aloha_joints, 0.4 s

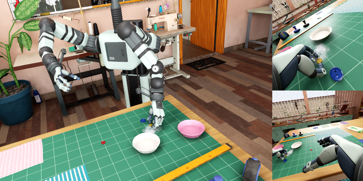R joints 135 28 30 101 -19 -10 7, 551 -6 207, -17 82 -54, 97 23 5, 81, tips 13 -10 103, 18 89 104, 3 90 105, -11 90 102. L joints 122 -8 -41 116 -37 31 40, 520 341 -1, 26 -32 -91, -76 -65 1, 14, tips 14 -21 91, 15 -58 91, 5 -36 63, -9 -34 56. Torso joints 679. Camera 1252 638 580, -81 -39 -45, -38 92 -11
[2.131, -0.143, -0.717, 2.021, -0.645, 0.534, 0.700, 0.17, 0.014, -0.021, 0.091, 0.015, -0.058, 0.091, 0.005, -0.036, 0.063, -0.009, -0.034, 0.056, 2.348, 0.488, 0.523, 1.758, -0.337, -0.170, 0.120, 1.00, 0.013, -0.010, 0.103, 0.018, 0.089, 0.104, 0.003, 0.090, 0.105, -0.011, 0.090, 0.102, 0.679]

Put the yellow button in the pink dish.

[2.125, -0.144, -0.713, 2.014, -0.638, 0.535, 0.707, 0.06, 0.015, -0.026, 0.091, 0.015, -0.050, 0.092, 0.005, -0.036, 0.063, -0.009, -0.034, 0.056, 2.347, 0.487, 0.524, 1.756, -0.337, -0.170, 0.120, 1.00, 0.013, -0.010, 0.103, 0.018, 0.089, 0.104, 0.003, 0.090, 0.105, -0.011, 0.090, 0.102, 0.679]
